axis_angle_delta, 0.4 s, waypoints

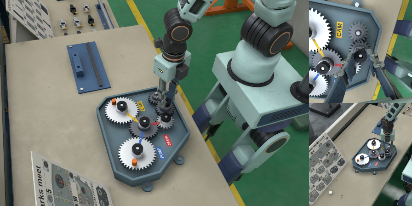R 298 -32 101, 0 -1 -100, -91 -42 0, 31. Base. Camera 605 551 828, -27 -60 -75, -94 34 7

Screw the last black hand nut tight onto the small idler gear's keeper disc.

rotation: 0.28 -0.96 0.08 0.1; gripper: 4.6
